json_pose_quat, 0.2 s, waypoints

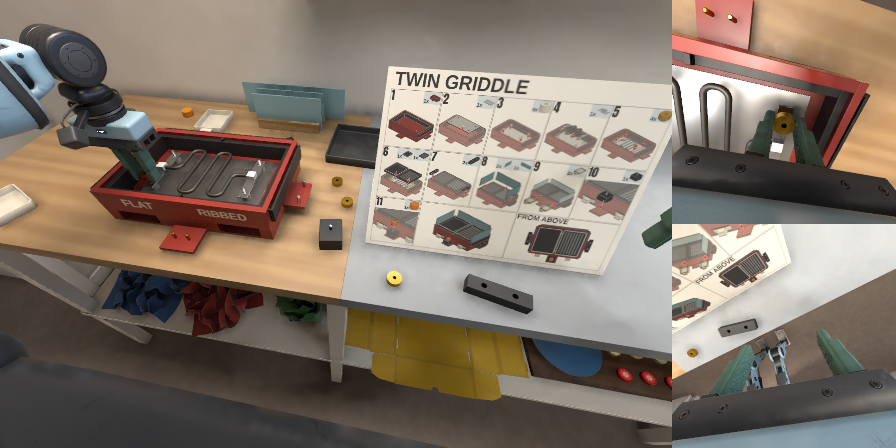R 426 -346 195, 1 0 -100, -25 -97 0, 80. L 548 459 82, 0 0 -100, -2 100 0, 25. Base. Head 10 50. Camera 198 13 430, 63 11 -77, 17 -98 0
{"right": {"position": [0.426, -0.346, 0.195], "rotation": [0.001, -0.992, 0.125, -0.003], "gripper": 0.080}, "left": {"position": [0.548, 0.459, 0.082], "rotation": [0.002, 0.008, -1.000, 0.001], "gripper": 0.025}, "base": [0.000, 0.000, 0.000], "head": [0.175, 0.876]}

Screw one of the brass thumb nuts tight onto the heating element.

{"right": {"position": [0.426, -0.345, 0.195], "rotation": [0.004, -0.992, 0.125, 0.000]}, "left": {"position": [0.548, 0.459, 0.077], "rotation": [-0.001, 0.007, -1.000, -0.004], "gripper": 0.000}}
